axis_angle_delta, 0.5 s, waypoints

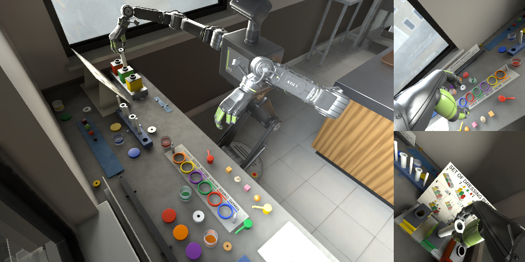R 515 -567 249, 1 -1 -100, 97 24 0, 18, tips 16 28 124, 24 62 125, 7 61 126, -10 43 56, -22 42 51. L 425 327 348, -1 0 -100, -100 0 1, 58, tips 15 -11 124, 24 -83 125, 7 -83 125, -10 -40 66, -22 -39 60. Base. Camera 872 785 962, -38 -57 -73, -83 55 1

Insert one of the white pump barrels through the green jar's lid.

right position: 0.1 -0.1 -0.6; rotation: -0.27 -0.96 0.00 2.9; gripper: 0.3; thumb: 0.1 1.0 -0.2; index: -0.1 -0.5 -0.2; middle: 0.0 -0.6 -0.2; ring: 0.0 -0.1 0.0; little: 0.0 0.0 0.0
left position: 0.0 0.0 0.0; rotation: -0.96 -0.27 0.09 0.1; gripper: 5.8; thumb: 0.0 -0.1 0.0; index: 0.0 0.0 0.0; middle: 0.0 0.1 0.0; ring: 0.0 0.0 0.0; little: 0.0 0.0 0.0
base: 0.0 0.0 0.0
